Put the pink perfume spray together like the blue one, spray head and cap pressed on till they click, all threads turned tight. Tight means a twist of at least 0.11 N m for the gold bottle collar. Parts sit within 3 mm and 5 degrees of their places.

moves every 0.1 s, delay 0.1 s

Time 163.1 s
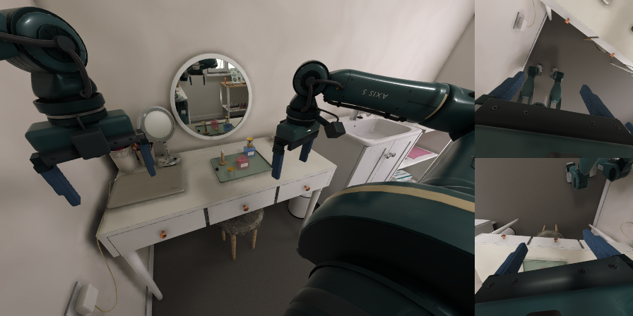C533 R535565340500600500422500438110e603525311 L443553309500600501578499563110e422484238

hold
B501499500
B502497498
B504493496
B506490495
B508487493
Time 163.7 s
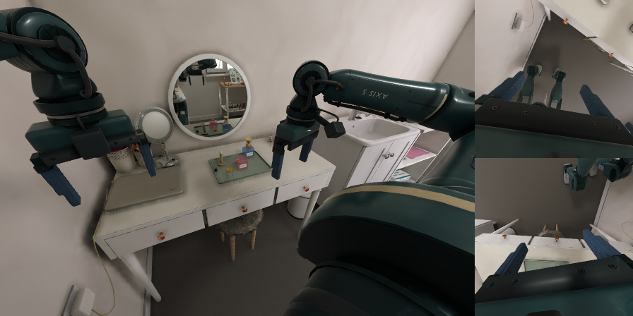C533 R535565340500600501422500438110e603525311 L443553309500600501578499563110e421484238

B510484492
B512480490
B514477488
B515475487
B517473486
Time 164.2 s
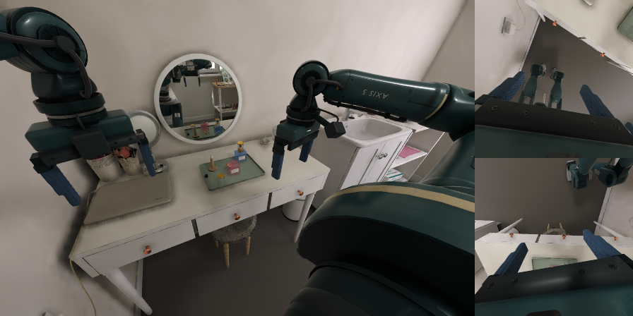C533 R535565340500600501422500438110e602525310 L443553309500600501578499563110e421484236

B518471485
B519468484
B520466483
B522465482
B522464481
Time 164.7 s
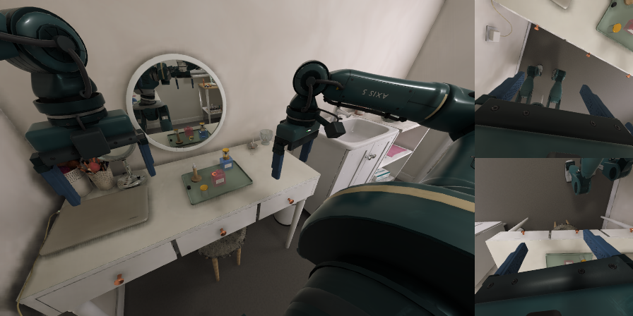C533 R535565340499600501422500438110e602525310 L443553309500600501578499563110e421484235

B522463480
B523462480
B524462480
B524461480
B523461480
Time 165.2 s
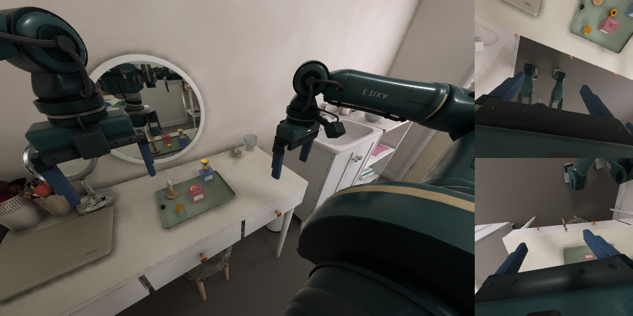C533 R535565340500600500422500438110e602525310 L443553309500600501578499563110e421484235

B523462481
B523463481
B522463481
B521465482
B520467483
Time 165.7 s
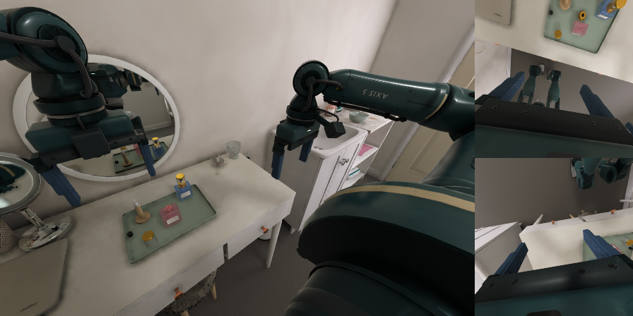C533 R535565340500600500422500438110e602525310 L443553309500600501578499563110e421484235

B519468483
B518470485
B517472486
B515475487
B514478488
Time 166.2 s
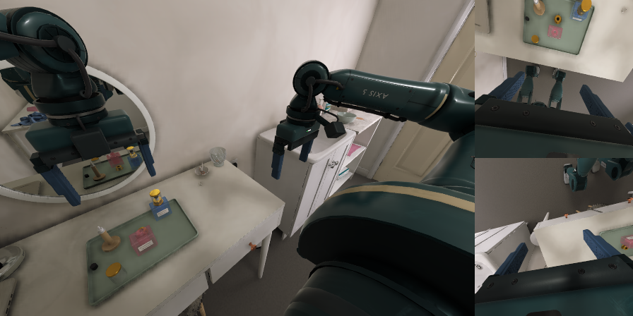C533 R535565340499600500422500438110e602525310 L443553309500600501578499563110e421484236

B512481490
B510484492
B508487493
B506490494
B504493496
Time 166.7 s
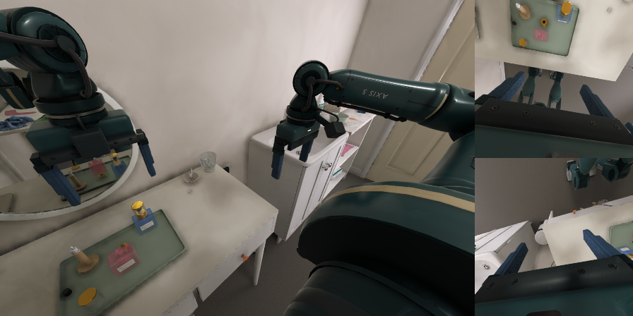C533 R535565340499600500422500438110e603525311 L443553309500600501578499563110e421484237

B503496499
hold
hold
hold
hold
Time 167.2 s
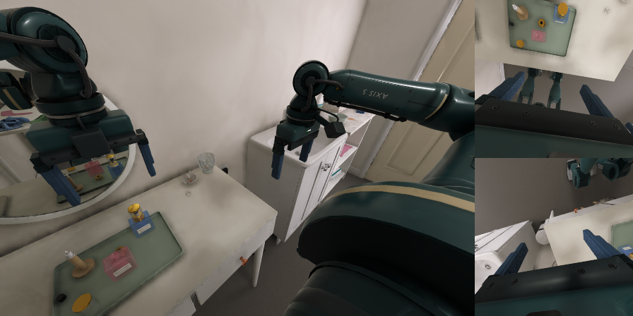C533 R535565340500600500422500438110e603525311 L443553309500600501578499563110e422484238

hold
hold
R499501500499501501500
R495504499497502503500
R489508497493504506500
R484512496489507509500e498515508
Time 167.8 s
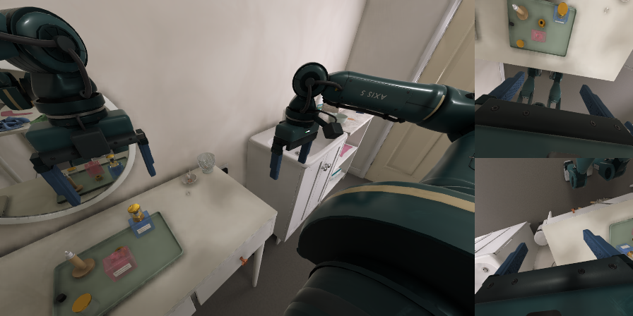C533 R532567340495600495420493441110e603526312 L443553309500600501578499563110e422484238

R478514496486510512500e497519510
R472515495483512513500e496522512
R466515493480514514500e494525514
R461515492476515514500e490527516
R457514492473516512500e486527518
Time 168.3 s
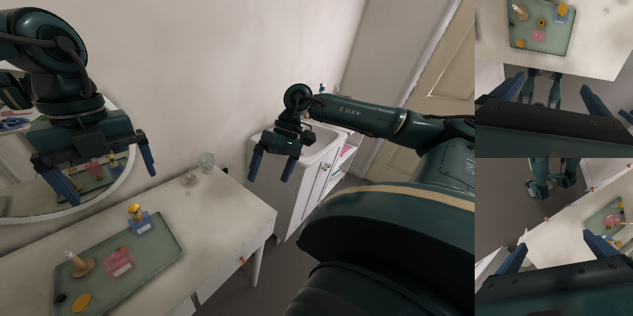C533 R516575337466587466416455470110e599539320 L443553309500600501578499563110e421484238

R454514493471517510500e483528520
R451512493470517508500e480525520
R449511494470517505500e476521520
R449510495470516501500e473519520
R450512495470515498500e471517519
